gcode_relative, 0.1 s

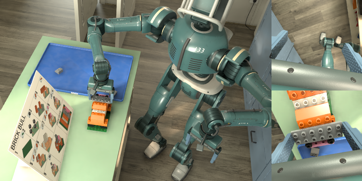R 469 -207 118, -1 -1 -100, 57 -82 0, 95. L 441 329 220, 0 0 -100, 0 -100 0, 110. Base. Camera 1202 553 1335, -54 -41 -74, -67 74 8

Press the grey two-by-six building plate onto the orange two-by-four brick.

T1 G91 G1 X0.0 Y0.0 Z-3.7 A0.0 B0.0 C0.0 S84.8
